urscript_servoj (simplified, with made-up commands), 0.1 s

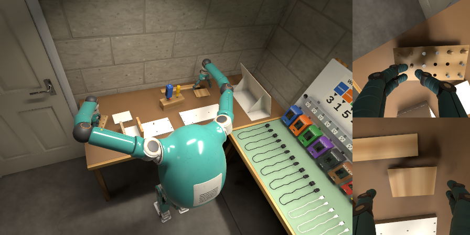R joints 92 65 -62 48 87 -99 102, 593 -452 67, -11 -2 -99, -13 -99 3, 126, tips 0 -81 142, 12 80 143, -12 80 144. L joints 128 92 -121 96 -74 73 -13, 476 449 77, -2 7 -100, 82 -57 -5, 14, tips 0 16 145, 12 -15 147, -12 -15 147. Torso joints 432. Base. Camera -438 450 1234, 53 -36 -77, -43 -89 12
right: servoj([1.6018, 1.1262, -1.0740, 0.8429, 1.5135, -1.7263, 1.7744])
right: rq_move(0)
right: set_thumb([0.000, -0.081, 0.142])
right: set_index([0.012, 0.080, 0.143])
right: set_middle([-0.012, 0.080, 0.144])
left: servoj([2.2326, 1.6037, -2.1157, 1.6719, -1.2921, 1.2710, -0.2340])
left: rq_move(227)
left: set_thumb([0.000, 0.016, 0.145])
left: set_index([0.012, -0.015, 0.147])
left: set_middle([-0.012, -0.015, 0.147])
set_torso([0.432])
set_base([0.000, 0.000, 0.0000])

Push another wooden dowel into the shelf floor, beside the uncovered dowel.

right: set_thumb([0.000, -0.082, 0.142])
left: servoj([2.2228, 1.6019, -2.1171, 1.6786, -1.2966, 1.2581, -0.2275])
left: set_thumb([0.000, 0.017, 0.146])
left: set_index([0.012, -0.015, 0.146])
